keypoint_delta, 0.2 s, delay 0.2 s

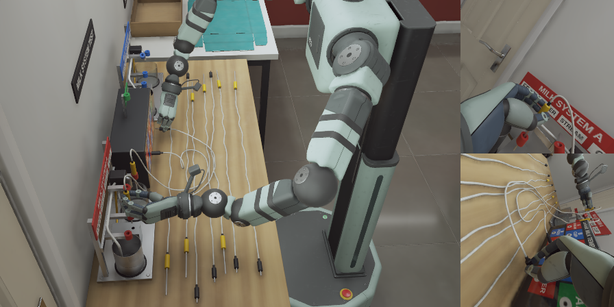R -204 997 1193, -34 94 0, 2 1 -100, 0, tips 14 29 104, 13 47 106, 6 37 55, -9 32 49. L -231 848 758, -88 0 48, 48 9 88, 11, tips 14 -29 104, 20 -53 105, 4 -51 105, -9 -37 47. Base. Camera 1039, 1 68 73, 100 -1 0

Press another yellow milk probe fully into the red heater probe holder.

R525500501499501496499501505t502520492i504480491m500500500r500500500 L499496501503500503498499496t500502500i500498500m500498500r500500500 B500500500
